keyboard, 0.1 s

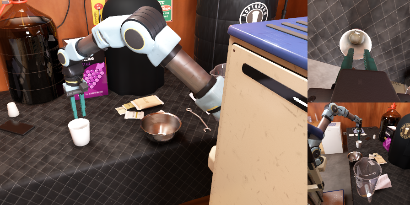R -300 581 945, -1 100 1, 84 1 54, 21. Camera 716, -1 49 87, 100 1 0

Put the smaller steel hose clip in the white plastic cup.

> r17 z40
